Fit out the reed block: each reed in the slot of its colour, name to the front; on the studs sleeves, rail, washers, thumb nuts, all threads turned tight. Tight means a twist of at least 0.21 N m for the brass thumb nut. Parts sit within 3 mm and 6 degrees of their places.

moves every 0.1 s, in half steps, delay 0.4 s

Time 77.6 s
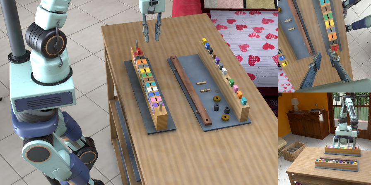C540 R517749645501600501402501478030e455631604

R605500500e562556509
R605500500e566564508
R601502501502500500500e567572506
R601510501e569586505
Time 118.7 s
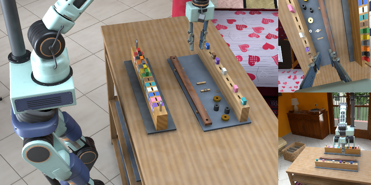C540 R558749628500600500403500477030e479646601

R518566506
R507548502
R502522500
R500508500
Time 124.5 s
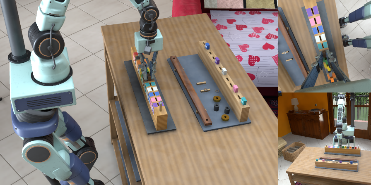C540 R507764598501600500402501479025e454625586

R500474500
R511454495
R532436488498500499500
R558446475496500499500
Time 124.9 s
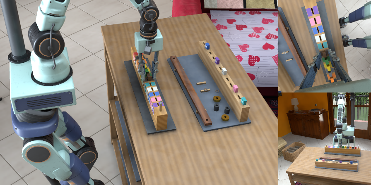C540 R507763598501600500402501479030e453625586

R582470465494500500500
R597494459492500500500e560528516
R603500457492500500500e566534516
R601500460493498498500e567536510
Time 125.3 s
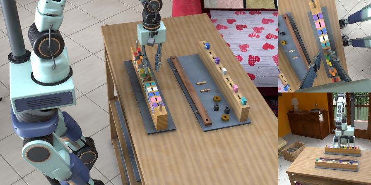C540 R514752596503600499402502479030e449623584

R601500458493498498500
R599502458493500498500
R601502458493500496500
R601500458493498496500
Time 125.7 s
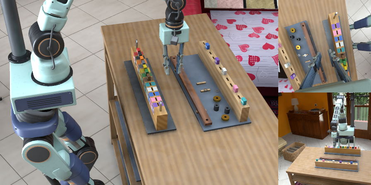C540 R533751588502600494402501479030e459628586

R599500458493498496500
R601500458493500496500
R601500460493500496500
R599502460493498496500
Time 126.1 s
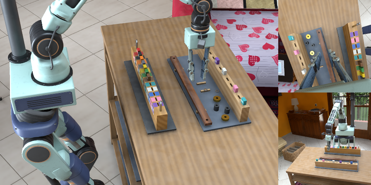C540 R555751579503599489402500478030e474638586

R601506460493498496500
R586526464
R561558474495500497500
R536568487
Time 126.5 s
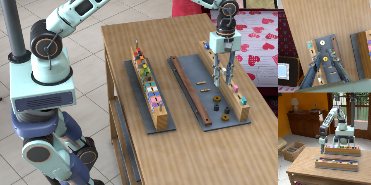C540 R580750569505598483403500477030e492656583

R516556496
R504534499
R500514500
hold
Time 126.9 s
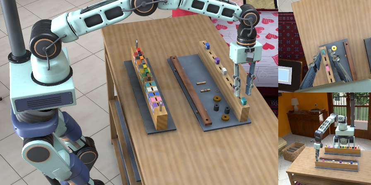C540 R593759563505598480403500477030e502674580

hold
hold
R500500500500500500478
hold
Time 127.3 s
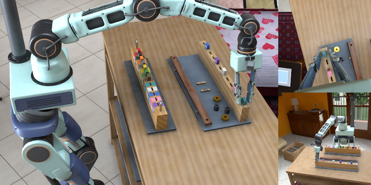C540 R594765563506598479403501477030e504679580

hold
hold
hold
hold
R500484502500500500496
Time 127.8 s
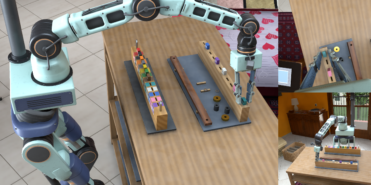C540 R594765563506598479403501477018e504678580

R500454502
R500428500
R500416498
R483426504
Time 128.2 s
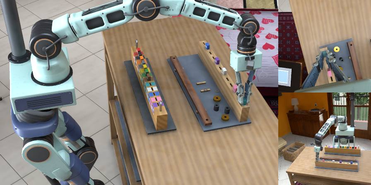C540 R594765563506598479403501477011e504678580

R449450517e455412526
R421474529
R409486531
R405496531
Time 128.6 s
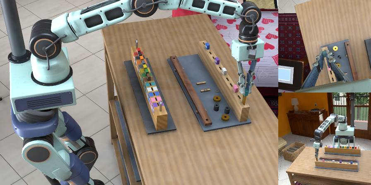C540 R594751563506598479403501477011e502674579

R403500531
R401500533500502502500
R403500533
R405500531
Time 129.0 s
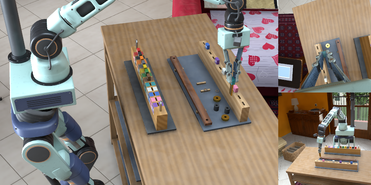C540 R577744569507598479403502477011e486648586

R405502532
R405500532501502504500
R405500532
R405500532
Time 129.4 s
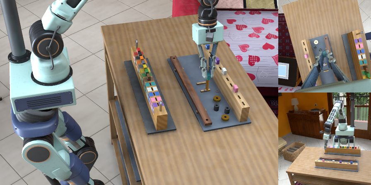C540 R555744576507598480403503477011e470635589

R404500535499502502500
R406504534
R409510531
R424516526
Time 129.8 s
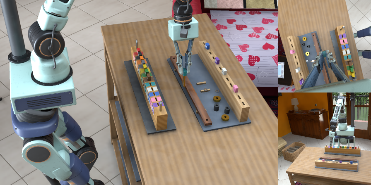C540 R534744583507598480402502478011e455626589

R449522517
R471520509
R490510502
hold
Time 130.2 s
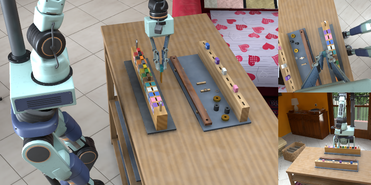C540 R514746590506598480402502478011e443621587

hold
hold
R500502502
R500504502
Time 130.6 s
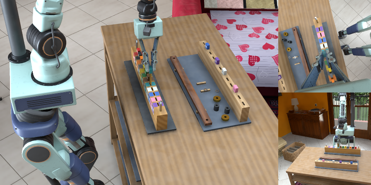C540 R508749592505598480402501479011e443621587

R500510500
R500518500
R500536500
R500552500
R500556500e533520531
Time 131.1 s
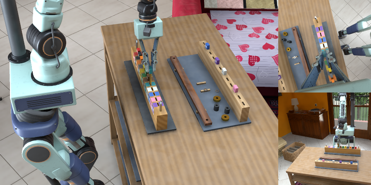C540 R509750592505598480402501479011e444622588

R502548500e528518528
R500528500500500498500e518510514
Re505502503
R500502500
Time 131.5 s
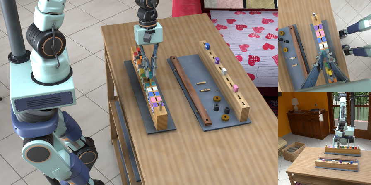C540 R509757592505598480402501479011e449624591

hold
R500502500500500500519
hold
hold
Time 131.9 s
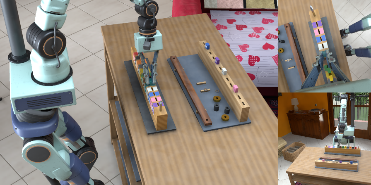C540 R509764592506598480402501479011e452626594

hold
hold
hold
R500496500
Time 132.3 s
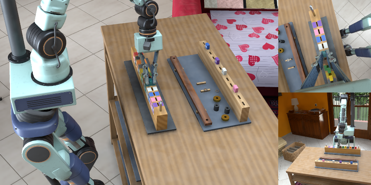C540 R509764592506598480402501479025e453626595

R500482500
R502464500
R509440502
R519424503502500501500
R546436509504500501500
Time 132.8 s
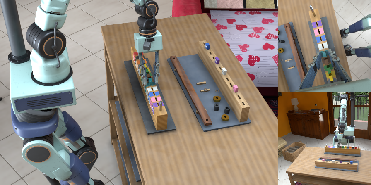C540 R509764592506598480402501479030e451626594

R572456517505500503500
R592478522507500502500
R596496521507498502500
R596500521508498500500
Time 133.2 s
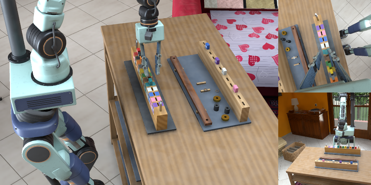C540 R511752592506598480402502479030e446623589

R599502522508500500500
R598500520508500500500
R598500520508498500500
R598500520508498500500e568554509
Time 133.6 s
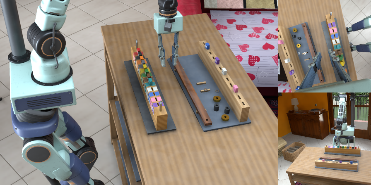C540 R531745597504599485402500478030e459629592

R599500522508498500500e568562507
R599502522508498500500e570568501
R596504519508500500500e569576497
R589522518508500498500e569586497
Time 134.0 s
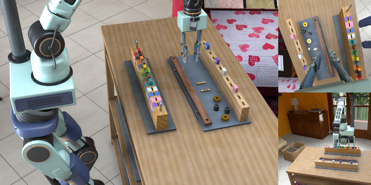C540 R552745601502600491403500478030e475640594

R577544518508500498500e561590497
R551566512506500499500
R526576506
R511566503
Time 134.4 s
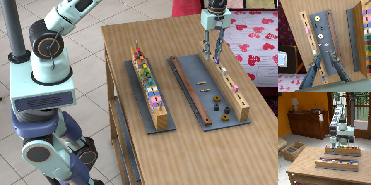C540 R574746606501600496403500477030e491658594

R504548501
R500524498
hold
hold
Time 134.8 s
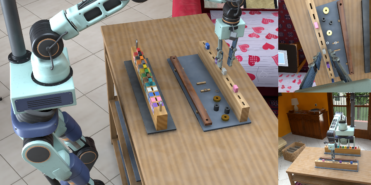C540 R583760608500600499403500477030e499672594

hold
R500500502500500500478
hold
R500500500
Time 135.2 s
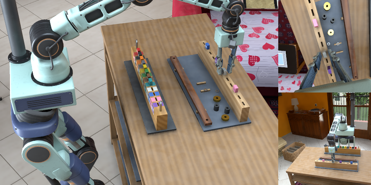C540 R583765608501600499403501477030e499672594

hold
hold
hold
R500494500500500500496
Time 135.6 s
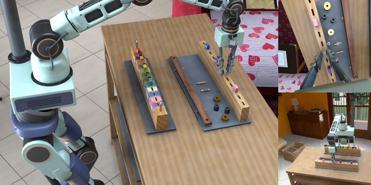C540 R583765608501600499403501477012e499672594

R500470500
R500442500
R500424500
R493422498
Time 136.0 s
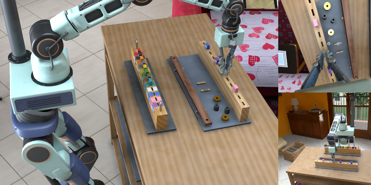C540 R583765608501600499403501477011e499672594

R466440488
R436462477
R416482472
R410492469
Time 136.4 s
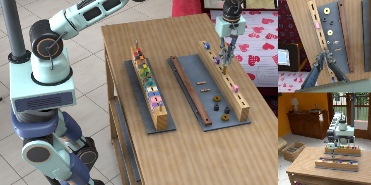C540 R583750608501600500403501477011e496666593

R405498468
R405498468500502502500e433436490
R407500468
R406500470
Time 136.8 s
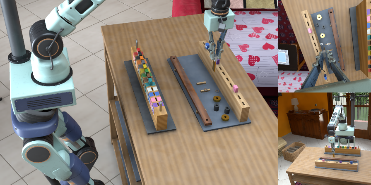C540 R566745602502600500403502477011e482646590

R405500468
R407500468499502502500
R407502466
R407502468
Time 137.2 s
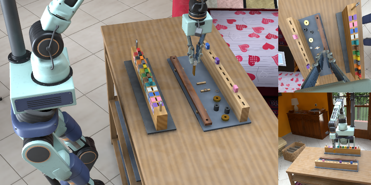C540 R545745595502600501403503478011e467633587

R410506469
R414512472
R437518479
R462522487
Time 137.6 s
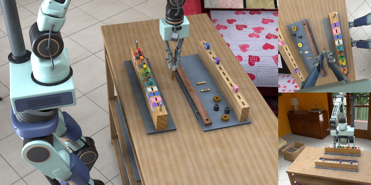C540 R525745588502600500402502478011e452624582

R484516494
hold
hold
R500498500500502500500
